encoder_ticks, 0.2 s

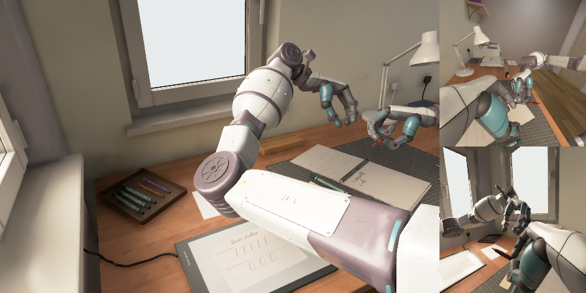R joints 56 77 -20 133 -80 29 -160, 582 -164 193, 0 71 -70, 85 37 38, 0, tips 24 45 133, 28 69 135, 9 55 81. L joints 111 20 -56 85 118 -92 -5, 654 -93 256, -61 -4 -79, -7 100 0, 34, tips 21 -31 153, 30 -85 155, 6 -85 154. Torso joints 278. Camera 96 555 585, 82 -35 -46, -41 -91 -4
2682,2922,1822,3566,1139,2383,223,0,24,45,133,28,69,135,9,55,81,3310,2274,1415,3016,3386,1001,1997,34,21,-31,153,30,-85,155,6,-85,154,278

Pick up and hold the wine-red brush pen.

2698,2870,1834,3586,1181,2377,211,0,25,47,132,28,67,134,9,54,81,3298,2238,1418,2979,3416,967,1948,34,21,-31,153,30,-85,155,6,-85,155,278
